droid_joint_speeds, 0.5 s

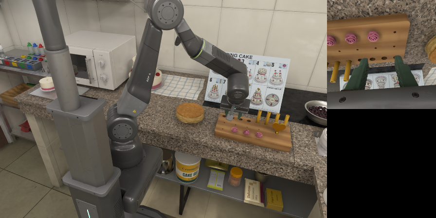R joints 59 29 92 36 48 -81, 349 -393 146, 50 1 -86, -1 100 1, 42. Torso joints 484. Base. Camera -577 -417 743, 78 30 -54, 35 -94 -1

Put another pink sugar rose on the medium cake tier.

[0.10, 0.11, -0.03, 0.05, -0.02, -0.16, 0.61, 0.000, 0.000, 0.000, 0.000]
